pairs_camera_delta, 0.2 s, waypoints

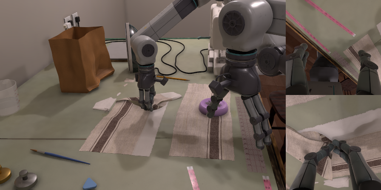R 23 44 1130, 7 90 44, -43 42 -79, 0, tips 0 -7 146, 12 5 147, -12 6 147. L 206 68 654, 7 90 44, -55 -34 77, 126, tips 0 75 145, 12 -74 147, -12 -74 147. Camera 564, -6 -89 -44

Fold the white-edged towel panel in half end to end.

R: position x=-4 y=+8 z=-16 rotation rx=+0.3 ry=+2.9 rz=+1.4 thumb thumb_x=+0 thumb_y=+16 thumb_z=-8 index index_x=+0 index_y=-12 index_z=-6 middle middle_x=+0 middle_y=-11 middle_z=-5 | L: position x=+0 y=+0 z=+0
